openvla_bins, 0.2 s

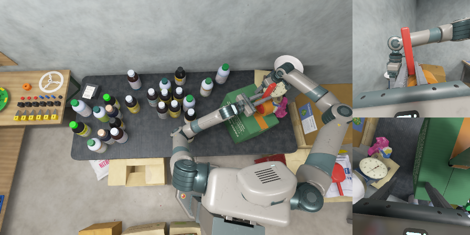R 598 -193 1291, -3 27 96, -92 37 -13, 100. L 521 -125 1075, 92 -37 10, 38 82 -43, 22. Base. Camera 2279, -2 -32 -95

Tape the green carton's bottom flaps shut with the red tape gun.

128 128 128 128 128 128 199 116 102 142 108 136 125 0 128 128 128
